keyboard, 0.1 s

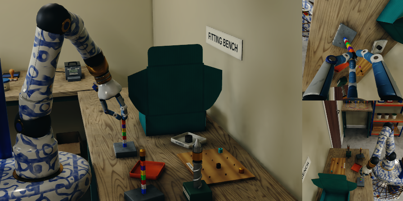R -128 551 1606, 35 93 10, 92 -36 17, 15, tips 0 -8 147, 16 9 149, -17 9 148. Base. Camera 1554, -1 30 96, 100 3 0

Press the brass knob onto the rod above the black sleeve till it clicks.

> x1 index 0 -1 0
